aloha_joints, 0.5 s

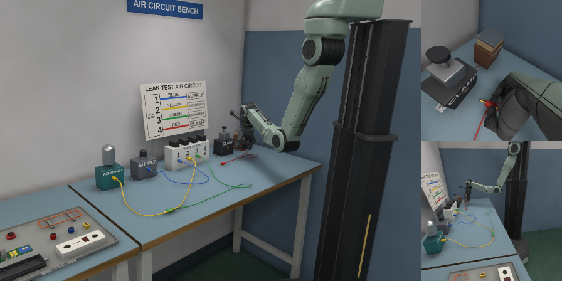R joints 75 18 91 -9 -91 67, 233 -557 867, 41 7 -91, -68 -65 -35, 0, tips 22 42 127, 25 68 130, 8 54 76, -13 52 68. Torso joints 702. Base. Camera 616 1113 1413, -13 -95 -28, -99 12 3
[1.306, 0.309, 1.590, -0.164, -1.585, 1.163, 0.00, 0.022, 0.042, 0.127, 0.025, 0.068, 0.130, 0.008, 0.054, 0.076, -0.013, 0.052, 0.068, 0.702, 0.000, 0.000, 0.000]

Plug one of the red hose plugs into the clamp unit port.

[1.255, 0.308, 1.544, -0.204, -1.455, 1.397, 0.00, 0.027, 0.070, 0.110, 0.031, 0.042, 0.111, 0.008, 0.054, 0.076, -0.013, 0.052, 0.068, 0.702, 0.000, 0.000, 0.000]
